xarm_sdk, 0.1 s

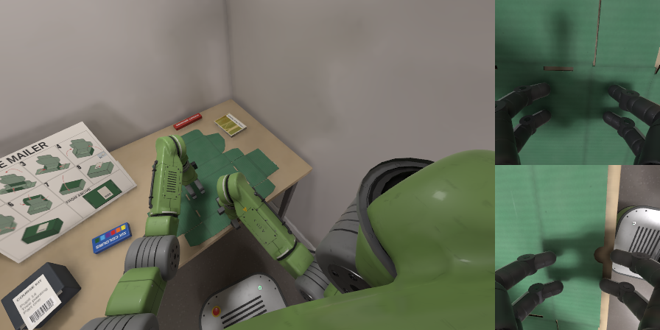R 381 -92 11, 16 4 -99, -96 -21 -16, 59, tips 18 -31 136, 18 44 137, -18 33 135, -18 -25 133. L 553 10 15, 2 -6 -100, 97 22 0, 66, tips 18 43 143, 18 -39 142, -18 -41 143, -18 40 142. Base. Camera 88 -30 718, 54 -24 -80, -41 -91 0
right.set_servo_cartesian([380.8, -92.2, 11.4, -170.7, 0.0, -77.6])
right.set_gripper_position(395)
right.move_thumb(18.4, -30.6, 136.4)
right.move_index(18.4, 44.0, 137.1)
right.move_middle(-18.4, 33.4, 134.9)
right.move_ring(-18.4, -25.1, 133.2)
left.set_servo_cartesian([552.7, 10.3, 14.7, 179.8, 3.3, 102.9])
left.set_gripper_position(443)
left.move_thumb(18.2, 42.7, 143.2)
left.move_index(18.4, -38.9, 142.3)
left.move_middle(-18.4, -40.5, 143.0)
left.move_ring(-18.4, 40.4, 142.4)
base.move(0.0, 0.0, 0.0)

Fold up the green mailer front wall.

right.set_servo_cartesian([388.2, -90.9, 14.5, -168.2, 0.1, -77.6])
right.set_gripper_position(340)
right.move_thumb(18.4, -33.2, 132.4)
right.move_index(18.4, 31.1, 130.1)
right.move_middle(-18.4, 32.4, 130.9)
right.move_ring(-18.4, -32.3, 130.6)
left.set_servo_cartesian([549.8, 11.0, -7.2, 179.7, 4.3, 102.8])
left.set_gripper_position(446)
left.move_thumb(18.2, 37.7, 142.2)
left.move_index(18.4, -43.9, 146.3)
left.move_middle(-18.4, -40.4, 143.1)
left.move_ring(-18.4, 40.5, 142.4)
base.move(0.5, 0.1, 0.0)
